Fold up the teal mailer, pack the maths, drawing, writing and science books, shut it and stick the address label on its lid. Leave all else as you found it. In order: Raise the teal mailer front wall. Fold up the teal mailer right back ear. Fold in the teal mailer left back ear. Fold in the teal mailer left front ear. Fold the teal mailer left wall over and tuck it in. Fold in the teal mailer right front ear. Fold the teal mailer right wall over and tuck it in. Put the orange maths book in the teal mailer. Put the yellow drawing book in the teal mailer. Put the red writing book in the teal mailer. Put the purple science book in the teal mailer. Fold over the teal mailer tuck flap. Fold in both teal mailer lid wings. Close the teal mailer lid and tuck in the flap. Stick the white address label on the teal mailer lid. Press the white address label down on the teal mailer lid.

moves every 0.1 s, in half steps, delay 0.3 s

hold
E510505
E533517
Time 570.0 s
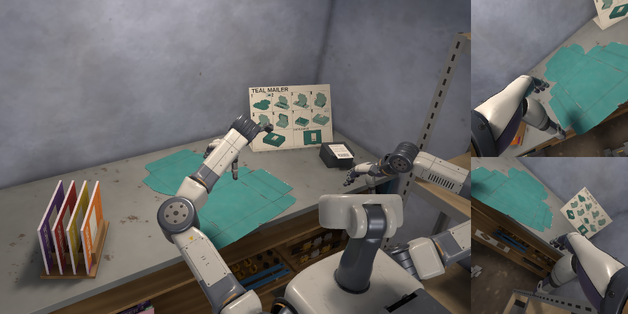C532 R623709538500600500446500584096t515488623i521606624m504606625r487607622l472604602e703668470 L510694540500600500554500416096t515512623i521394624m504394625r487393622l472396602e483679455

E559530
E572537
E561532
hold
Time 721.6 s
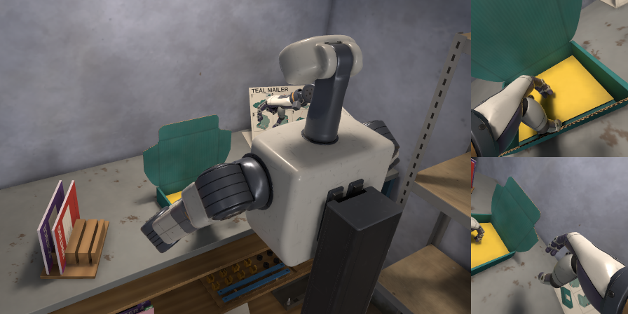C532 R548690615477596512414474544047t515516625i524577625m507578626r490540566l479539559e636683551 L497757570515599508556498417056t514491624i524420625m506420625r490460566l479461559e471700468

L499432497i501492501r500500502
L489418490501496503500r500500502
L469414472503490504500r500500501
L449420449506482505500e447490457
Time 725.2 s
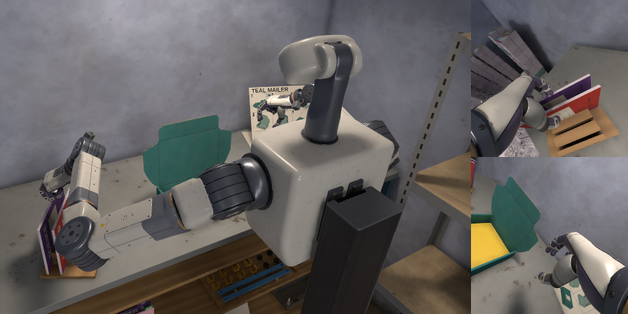C532 R548690615477596512414474544047t515516625i524577625m507578626r490540566l479539559e636683551 L388713513499598517600500509046t515484624i524422626m506422625r490460566l478461560e434675426

L498540499t500497500i500505500m500505500
L496534498t500497500i500506500m500505500
L496528500t500497500i500506500m500505500
L494518499t500496500i500506500m500504500
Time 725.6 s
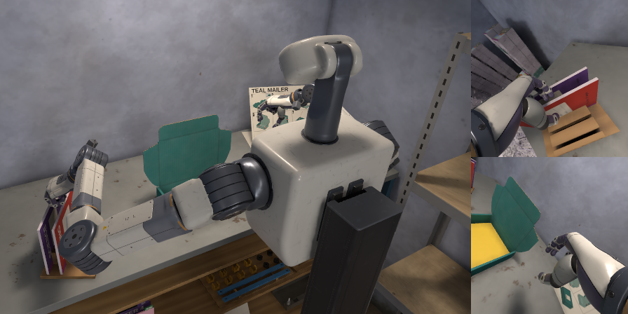C532 R548690615477596512414474544047t515516625i524577625m507578626r490540566l479539559e636683551 L389720513499598517600500509035t515479624i524429626m506429625r490460566l478461560e435678426

L492512498i500506500m500504501
L490508498t500496500i500506500m500504501
L489506499t500496500i500506499m500504500
Lt500496500i500506500m501500500
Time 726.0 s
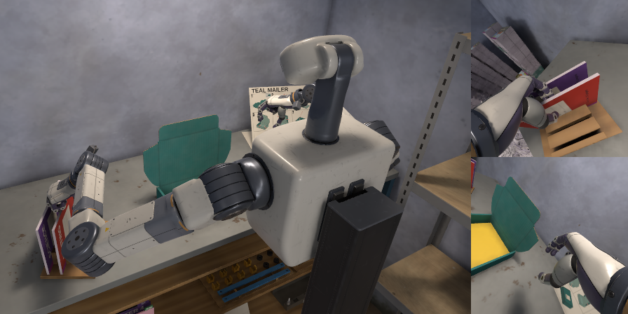C532 R549690615477596512414473544047t515516625i524577625m507578626r490540566l479539559e636683551 L388724513498598517600500509023t515475624i524436626m506437625r490460566l478461560e436679426

L494504499t500496500i500505500m500498500
Lt500496500i500505500
Lt500495500i500503500
Lt500495500i500500499
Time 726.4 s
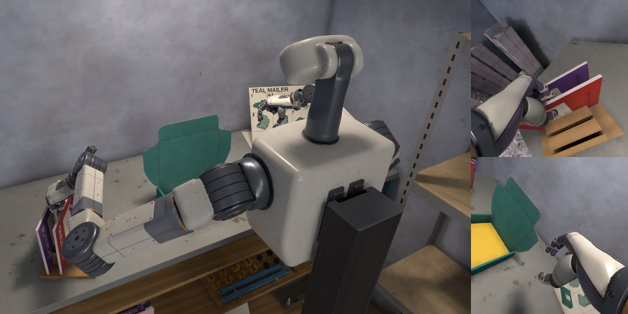C532 R549690615477596512414474544047t515516625i524577625m507578626r490540566l479539559e636683551 L387724513498598517600501509012t515471624i524443626m506443625r490460566l478461560e436679426

Lt500495500i499500499
Lt500497500
Lt501486495i498510497m500505498r500500499l500500499
Lt503472487i496518493m499512494r500500497l501500497
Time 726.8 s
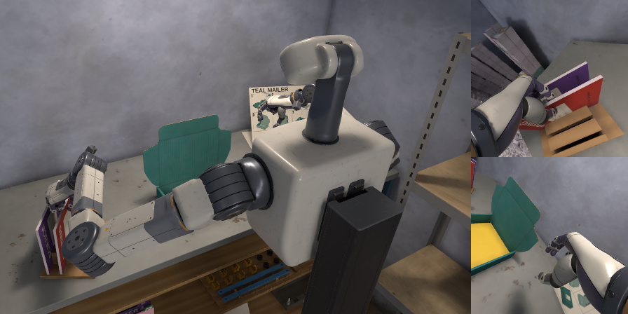C532 R549690615477596512414474544047t515516625i524577625m507578626r490540566l479539559e636683551 L387724513498598517600501509006t515465624i524445626m506444624r490460566l478461560e436679426

Lt505462478i495523489m499517490
Li495522489m499515491r500500497l501499497
L496492498t506462478i495523489m500516491r500500497l501499497
L496470498r500500497
L497440501r500500497l500500498
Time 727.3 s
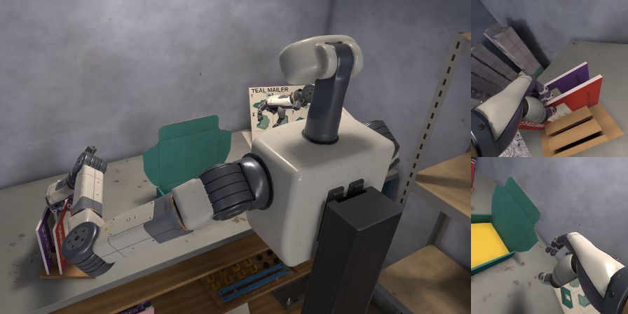C532 R548690615477596512414474544047t515516625i524577625m507578626r490540566l479539559e636683551 L387724513498598517600501509002t515463624i523446625m505446623r490460564l479461558e436679426

L499414502e480466500
L513406495500502500500r500499497l500500498
L529412485499506502500
L557434474501512503500
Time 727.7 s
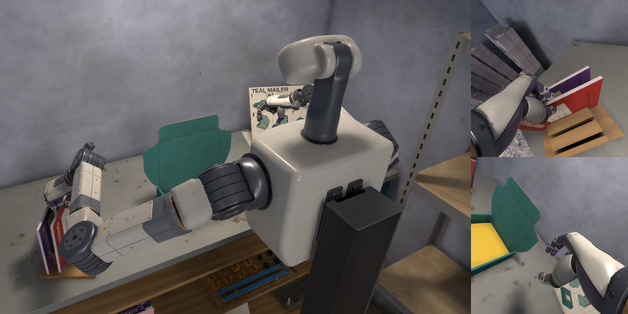C532 R548690615477596512414474544047t515516625i524577625m507578626r490540566l479539559e636683551 L386720513498598517600500509001t515462624i525447626m504446623r490460560l479460554e436678426

L581460463503516504500t505462478r499499499l500499499
L599482472503520504500
L611492495502524505500
L611494521504526506500r500499499l500499499
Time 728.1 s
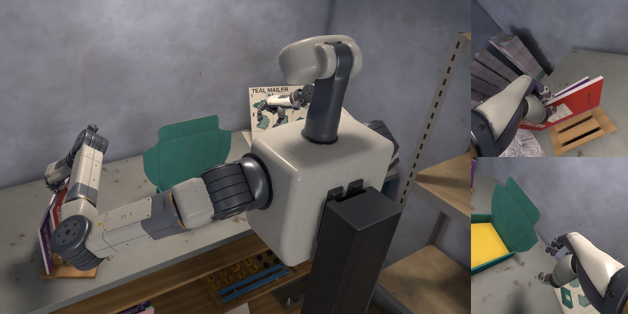C532 R548690616477596512414474544047t515516625i524577625m507578626r490540566l479539559e636683551 L392703511498598518600502505001t515463624i525447626m503446623r490459557l479460552e432672422

L611498541504528506500e507520519
L609500549504528506500e507524532
L607500550504528506500e509528542
L605498549504528506500e513532548
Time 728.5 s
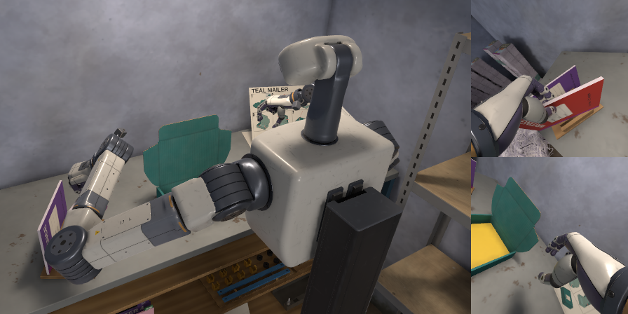C532 R548690615477596512414474544047t515516625i524577625m507578626r490540566l479539559e636683551 L412701508496598520599506491001t515463624i525447626m503446623r490458557l478459551e434672415

L605498549504528506500e517532554
L602498555504528506500e518532559
L599500562503528508500e521532567
L589504573503528508500e523528573
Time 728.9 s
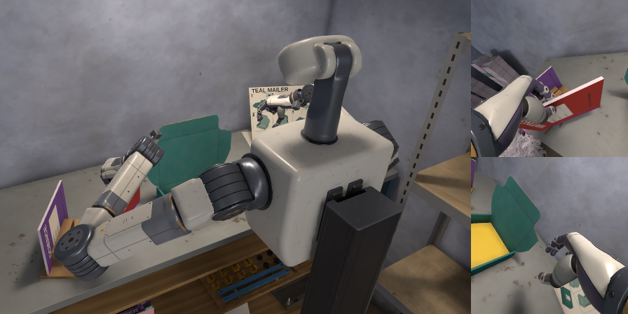C532 R548690615477596512414474544047t515516625i524577625m507578626r490540566l479539559e636683551 L433701518496597523596511472001t515462624i525447626m503446624r490458556l478458551e435678422

L579506581504528506500e526524576
L570508590506528507500e526518576
L565510592506526507500e529514575
L564510594506526507500e531510576
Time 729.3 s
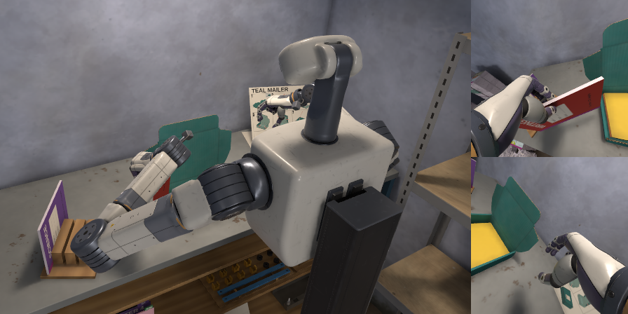C532 R548690615477596512414474544047t515516625i524577625m507578626r490540566l479539559e636683551 L452701530495596526588516455001t515462624i525447626m503446624r490458556l478458551e440684435

L564510594504526506500e531506574
L565508597504528506500i493523487r500499500e532502573
L563508596506528507500e535498572
L561508595506526507500e537496568
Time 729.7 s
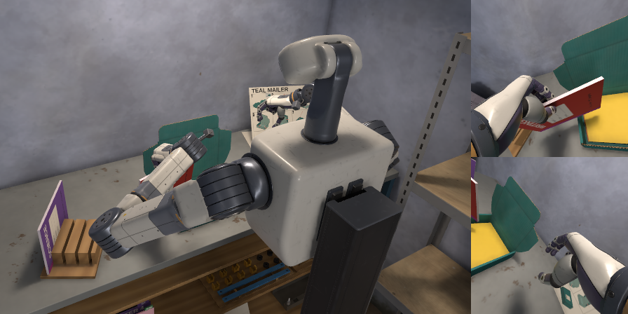C532 R548690615477596512414474544047t515516625i524577625m507578626r490540566l479539559e636683551 L465703548496596529578522441001t515462624i525447626m503446624r490458556l478458551e445687450

L560510592506526507500e537494566
L557508586504524506500e536492561
L549508574504522506500e532490550
L533504551503514504500
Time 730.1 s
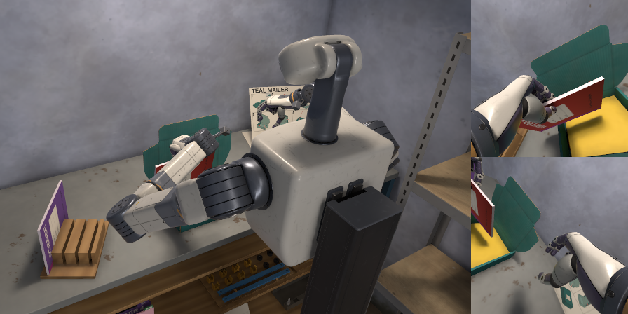C532 R548690616477597512414474544047t515516625i524577625m507578626r490540566l479539559e636683551 L478705567497595532564527428001t514463624i524447625m503446624r490457556l478458551e452687465

L515500525
hold
hold
hold
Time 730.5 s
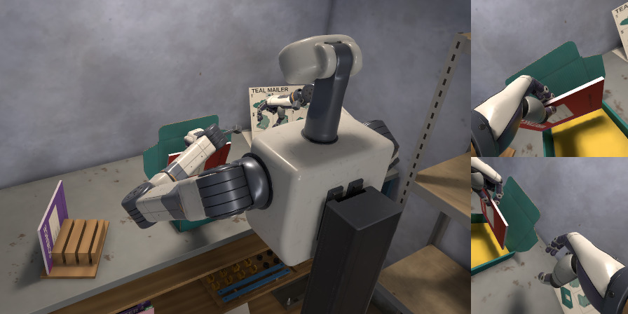C532 R548690616477596512414474544047t515516625i524577625m507578626r490540566l479539559e636683551 L488706582498594534552530420001t514463624i524447625m503446624r490457556l478458551e459685475

hold
L500500500
L500500500502502501500t505462479m501517490
L500500500
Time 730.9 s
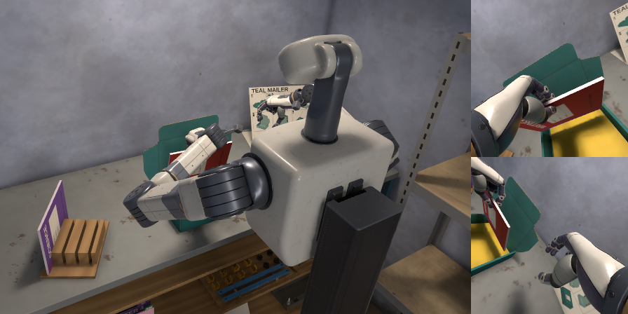C532 R548690615477596512414474544047t515516625i524577625m507578626r490540566l479539559e636683551 L488706582498594534552530420001t514463624i524447625m503446624r490457556l478458551e459685476

L501500498
Lm498516491
hold
hold
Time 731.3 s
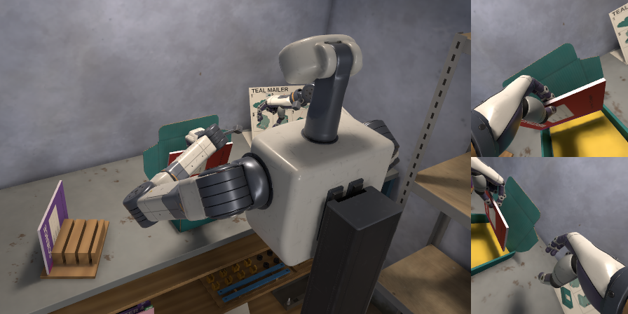C532 R548690616477596512414474544047t515516625i524577625m507578626r490540566l479539559e636683551 L488707583498594535551531420001t514463624i524448625m507445624r490457556l478458551e459685475

L491516514502498501500
L482532525505496503500
L476544533507496503500
L475544535509496504500
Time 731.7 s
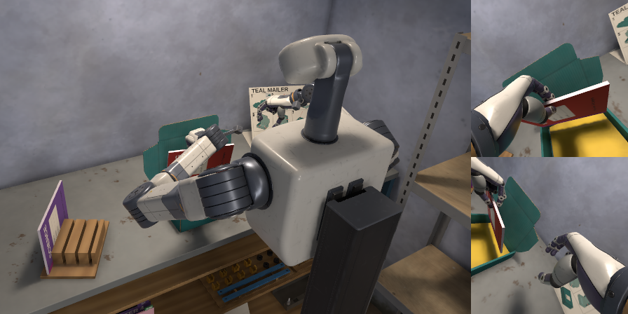C532 R548690616477596512414474544047t515516625i524577625m507578626r490540566l479539559e636683551 L488707583498594535551531420001t514462624i524448625m508445624r490457556l478458551e459685475

L478540532509496504500
L481538526507498503500t507462479i494522489m496516490
L483536523507498503500
L483532518507498503500e508504506
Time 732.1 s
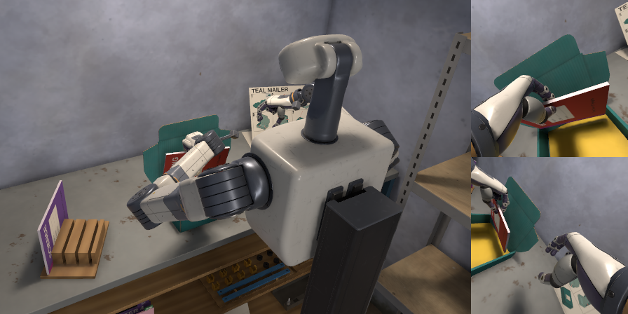C532 R548690615477596512414474544047t515516625i524577625m507578626r490540566l479539559e636683551 L484714589495592539553535422001t514462624i524448625m509445624r490457556l478458551e462687476

L489522510
L496504505
hold
hold
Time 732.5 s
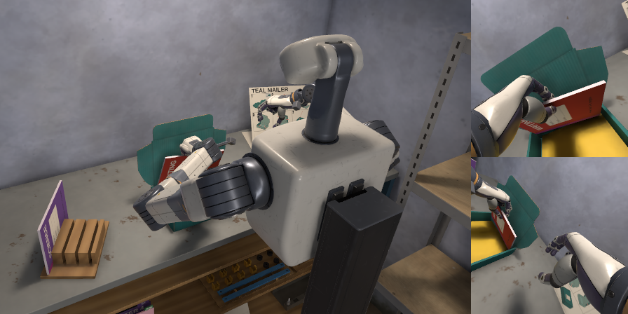C532 R548690615477596512414474544047t515516625i524577625m507578626r490540566l479539559e636683551 L481721593492590542553540425001t515462624i523447626m509445624r490457556l478458551e465689477

hold
hold
L498496499
hold
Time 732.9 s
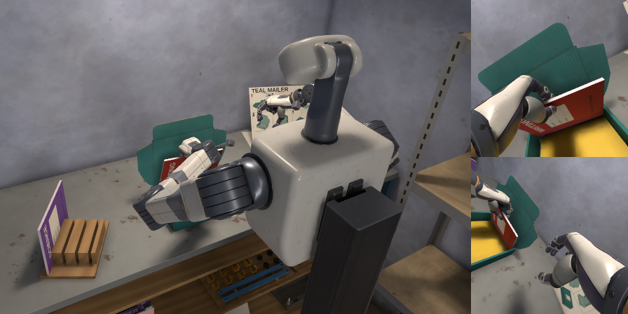C532 R548690615477596512414474544047t515516625i524577625m507578626r490540566l479539559e636683551 L481722594492590543553541426001t515462624i523447626m509445624r490457556l478458551e465689477

L500496500t507463479m496517490
hold
hold
hold
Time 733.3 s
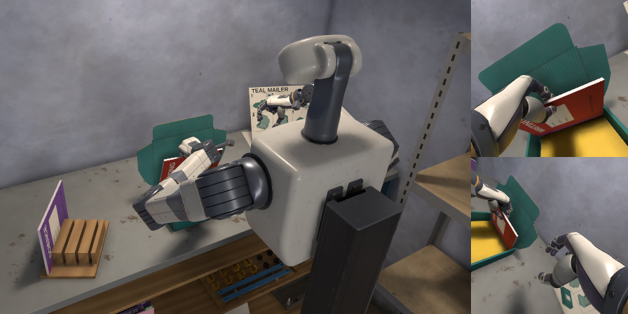C532 R548690616477596512414474544047t515516625i524577625m507578626r490540566l479539559e636683551 L480722594492590543553540426001t515462624i523447626m509445624r490457556l478458551e465688477

L494500493501498498500
L491502487502498496500
L485504484503498493500
L487502485503498493500
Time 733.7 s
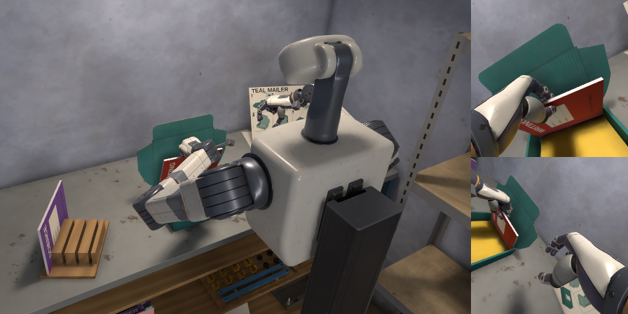C532 R548690616477596512414474544047t515516625i524577625m507578626r490540566l479539559e636683551 L480722594492590543553541426001t515462624i523447626m506445624r490457556l478458551e465688477

hold
hold
hold
hold
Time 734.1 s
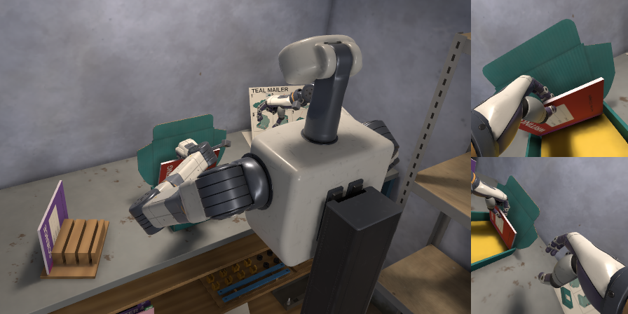C532 R548690615477596512414474544047t515516625i524577625m507578626r490540566l479539559e636683551 L478722591495589545556539427001t515462624i523447626m506445624r490457556l478458551e463690474

hold
L499508497502500501500
L503518495505500503500
L511524481512500508500
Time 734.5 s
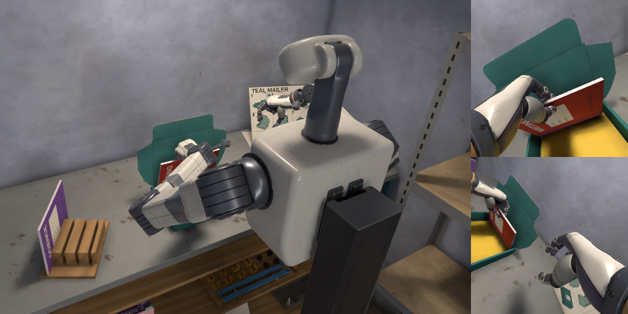C532 R548690616477596512414474544047t515516625i524577625m507578626r490540566l479539559e636683551 L478722591495589545556539427001t515462624i523447626m506445624r490457556l478458551e463690474

L520520467518500513500m499518489
L527528457521502516500
L528532455523502517500e510538450
L527534457521504516500
